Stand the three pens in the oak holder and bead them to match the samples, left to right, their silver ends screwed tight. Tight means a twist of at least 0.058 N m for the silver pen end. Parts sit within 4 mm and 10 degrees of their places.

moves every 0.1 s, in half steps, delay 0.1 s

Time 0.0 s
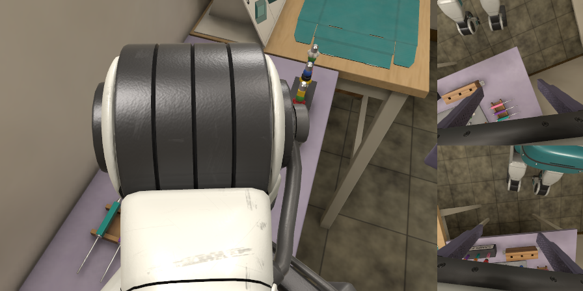C552 R572586325500600500445500417128e617552375 L498596275500600500444500417128e506550203

hold
B504500505
B514500519
L497502499 B527501536
B538502550
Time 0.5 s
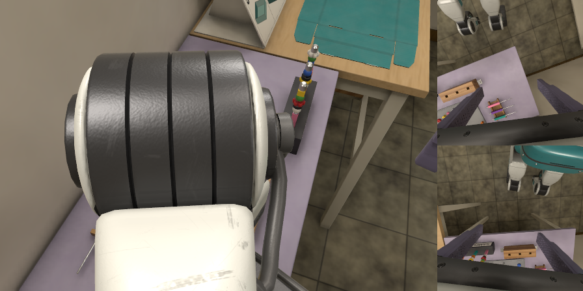C552 R566586325500600500448500415128e612552376 L494595272499600500447500415128e505550202

R495502499 B545502559
L499500498 B547502563
B545502559
B538502550
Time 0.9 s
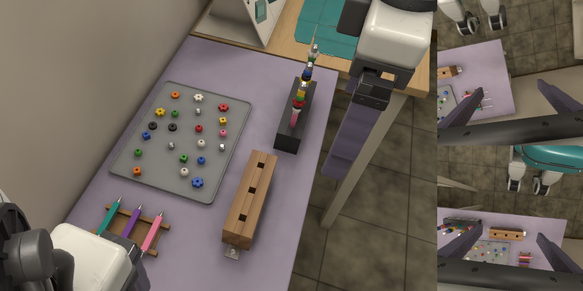C552 R539586323500600500462500407128e574552381 L476596259500600500462500408128e499550190

B527502536
B513501519
R504498501 L504498501
R505498503 L503498503
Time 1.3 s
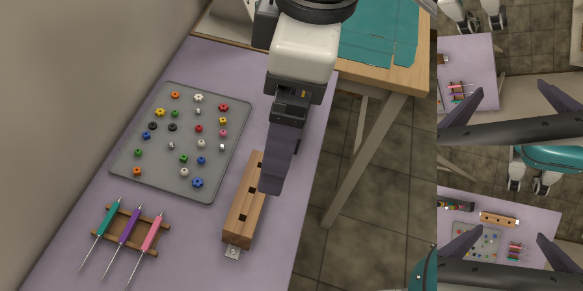C552 R520586319501600500473500404128e548552380 L465596248500600500473500404128e495550182

hold
hold
hold
hold
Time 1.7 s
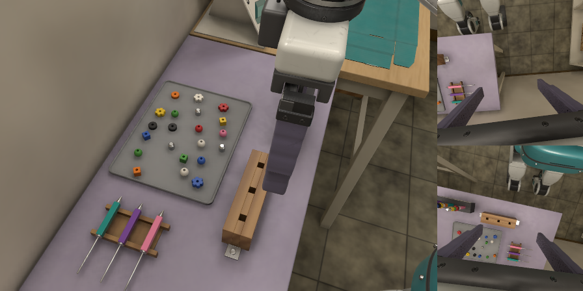C552 R521586319500600500473500404128e549552380 L466596248500600500472500404128e496550183

R502498499 L501502502500498500460
R512492497e509482502 L498512515504492499460
R526482490e520460503 L499524534509482495460
R547466482e532438503 L500540558516464491500
R560458478e542426500 L497554578523448487500
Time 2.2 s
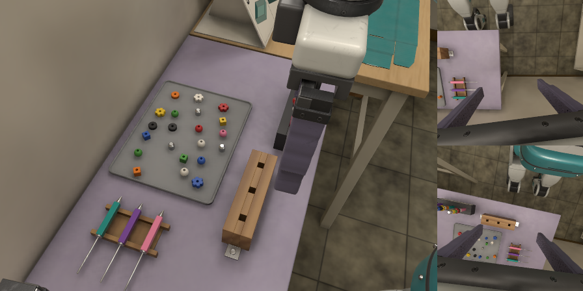C552 R525583318500600500473500404128e551548381 L465600254502600505483505402125e495551184

R553464481e541436499 L497560584526442482460
R534476488e530456497 L497558584527442480460
R515488494e516478499 L497554582526442476460
L496552580525442472475
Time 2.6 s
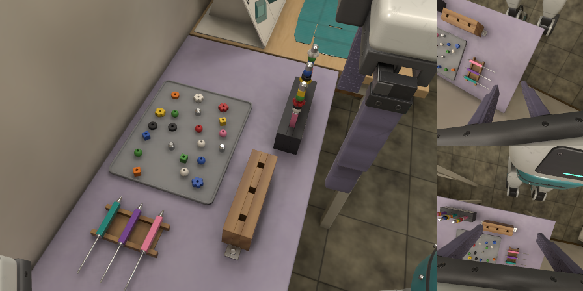C552 R535576314500600500473500404128e559535381 L465612272510596526528522407043e492560188

R500500500 L496552580524442468500
L496552580524444466500
L498552580521446463500
L497552582520448461500
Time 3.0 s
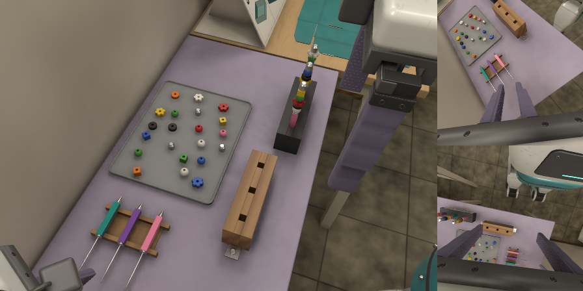C552 R535576314500600500473500404128e560534380 L464624289518587547570523432028e490570192

L496554587519450459500
L495556583518456460500
L495544564512470469500
L498528542508482483500
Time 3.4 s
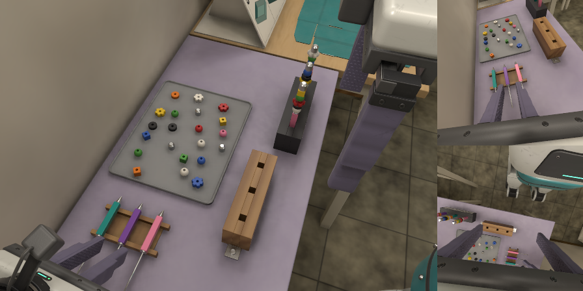C552 R535576314500600500473500404128e560534380 L464636307523574564592504462028e490583201

L498512521
L500504506502498499500
L500500500
hold
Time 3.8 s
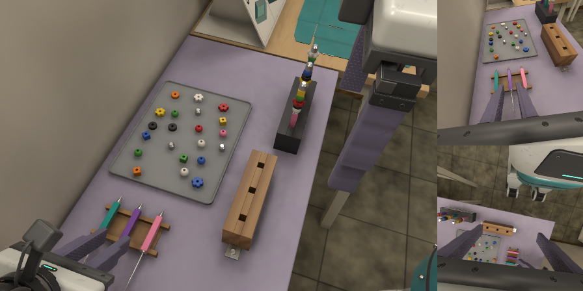C552 R535576314500600500473500404128e560534380 L463639311523571567594500467028e491586205

L501500502
L502506508
L506514515
L509526523
L508530529
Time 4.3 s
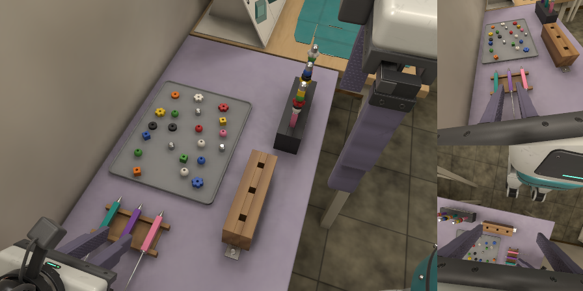C552 R535576314500600500473500404128e560534380 L464640313523571567594500467028e491587206

L509526524
L506518515
L502508508
hold
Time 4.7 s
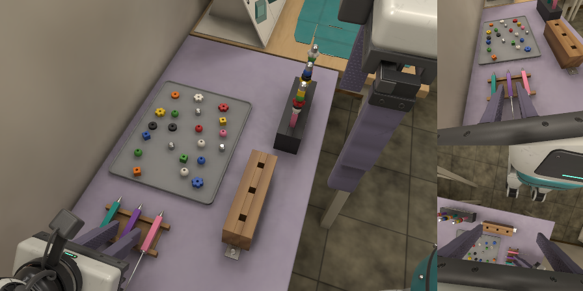C552 R535576314500600500473500404128e560534380 L466646318523571567594500467028e492590210

hold
L500500500500498500472
hold
hold
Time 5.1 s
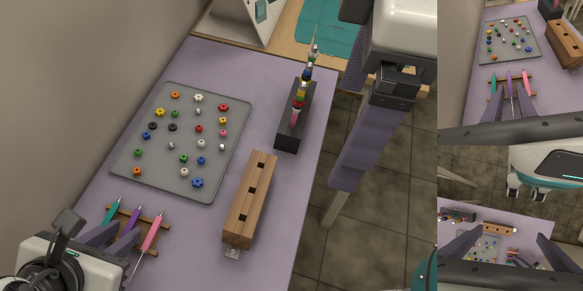C552 R535576314500600500473500404128e560534380 L466646318523571567595500468028e492590211

hold
hold
hold
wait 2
L500482500
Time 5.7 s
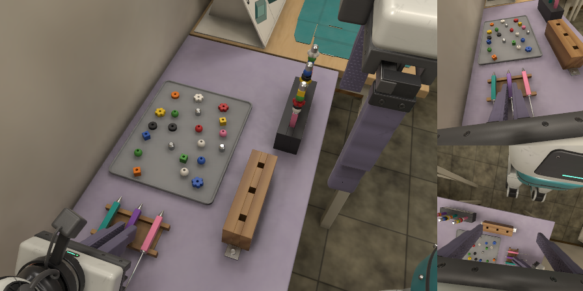C552 R535576314500600500473500404128e560534381 L466646318523571567595500468010e492590210

L507464502
L529448515
L556442528499498496500
L571446536496486485500e492460500
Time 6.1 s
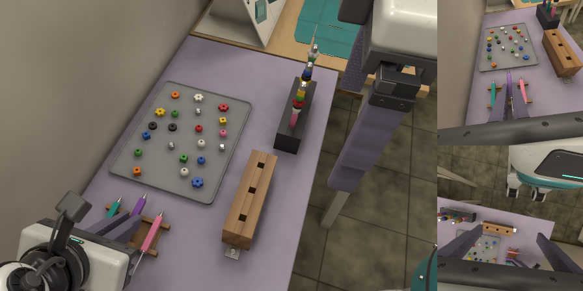C552 R535576314500600500473500404128e560534381 L469639320523571567595500468010e491587209

L573456537492470471500
L565468531484450451500
L555476526479434435500
L549480525476428430500
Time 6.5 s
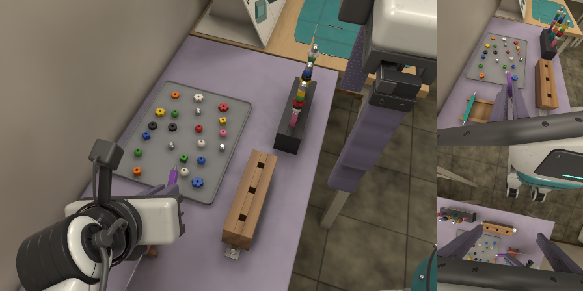C552 R535576314500600500473500404128e560534381 L485629328523571567596471498010e489578210

L546484524475426428500
L546486522475424428500
L545488520475424428500
L545490520475426428500
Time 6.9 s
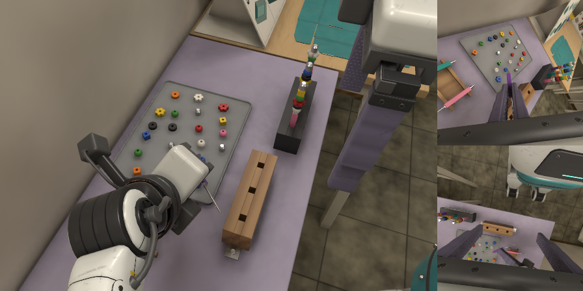C552 R535576314500600500473500404128e560534381 L496625333523571567553433552010e489570213

L544490523475426428500e506450527
L544490523473426429500
L546492522473426429500
L548494522474424431500
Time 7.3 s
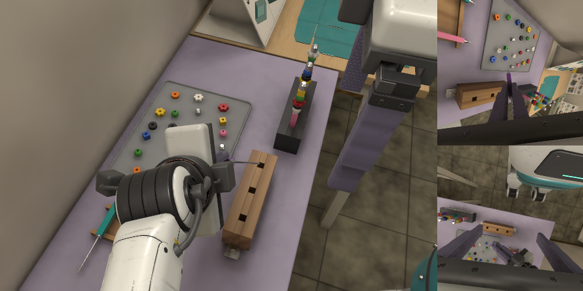C552 R535576314500600500473500404128e560534380 L506623338524571566477438575010e490559219

L548494524474424431500
L551492525476426430500
L550494523477432434500
L541496519482452453500
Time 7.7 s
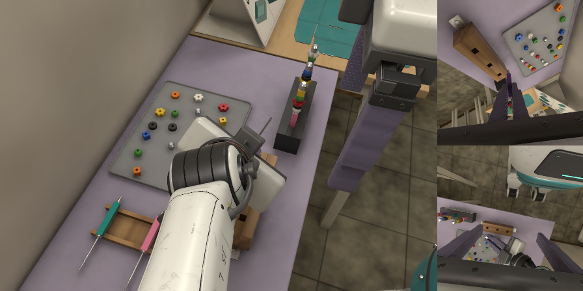C552 R535576314500600500473500404128e560534380 L517622343524571567416480551010e495546228

L531498514490472474500
L517498508496488487500
hold
R500500500 L498500501500500500500
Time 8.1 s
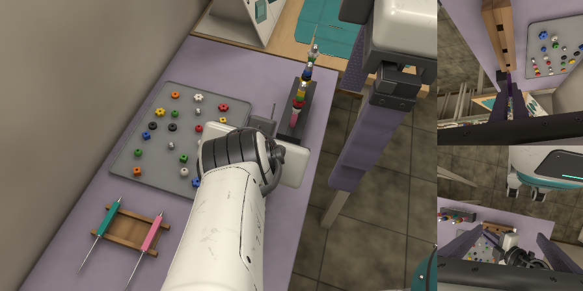C552 R535576314500600500473500404128e560534380 L522621346524571566406500535010e499540234

hold
hold
hold
hold
L500514500
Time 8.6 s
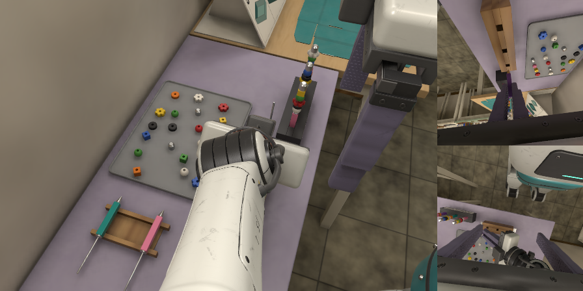C552 R535576314500600500473500404128e560534381 L522621346524571566406500535010e499540234

L499526498
L499532498
L499532498
L500532500502498499500
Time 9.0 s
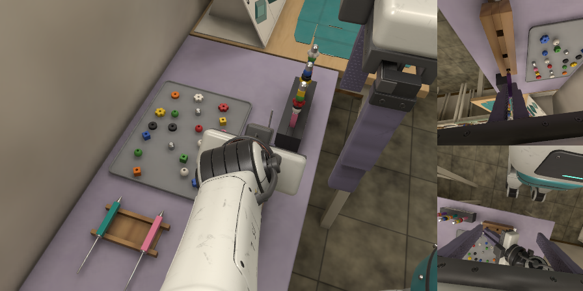C552 R535576314500600500473500404128e560534381 L522626345524571566406500535010e499542235

L500532500
L500532500
L500530500
L500518500
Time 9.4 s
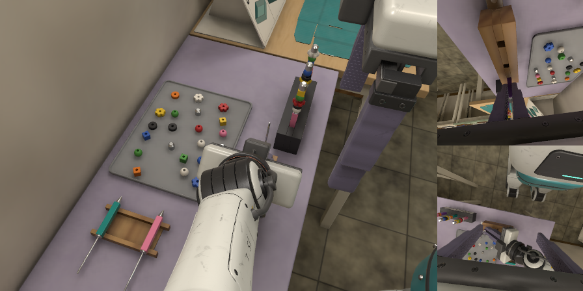C552 R535576314500600500473500404128e560534381 L522632345524570567406500534010e498546237

L500504500498500501500
hold
hold
L500500500500500500518
